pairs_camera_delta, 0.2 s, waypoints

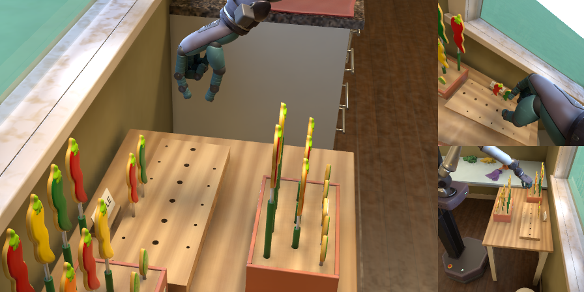R -36 -95 1095, -4 89 45, -98 -12 15, 13, tips 15 27 125, 16 67 126, 6 44 74, -9 40 66, -22 39 59. Base. Camera 863, 2 -83 -56

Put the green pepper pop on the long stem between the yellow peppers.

position x=-47 y=+23 z=+50 rotation rx=+2.8 ry=+0.1 rz=-0.1 grip=-1 thumb thumb_x=+0 thumb_y=+0 thumb_z=+0 index index_x=+0 index_y=+0 index_z=+0 middle middle_x=+0 middle_y=+0 middle_z=+0 ring ring_x=+0 ring_y=+0 ring_z=+0 little little_x=+0 little_y=+0 little_z=+0 | base forward=+0 left=+0 turn_left=+0.0
